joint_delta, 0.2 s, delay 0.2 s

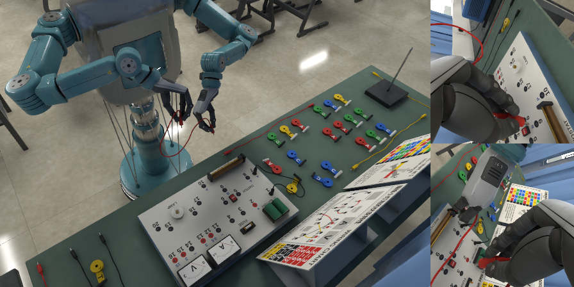R joints 90 37 -75 109 72 -62 -13, 511 -64 349, 44 -9 -89, 20 98 0, 4, tips 14 35 125, 25 52 126, 6 55 126. L joints 61 32 -63 110 48 -64 -15, 505 55 222, 44 11 -89, -25 97 -1, 4, tips 15 -35 124, 25 -50 125, 7 -56 125. Torso joints 378. Base. Camera 1113 -382 1026, -51 39 -77, 59 81 1

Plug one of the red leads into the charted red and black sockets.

R390533452547346565567496t502511497i498493497m500495498 L513554526549540479500496t501489496i498506498m500504498
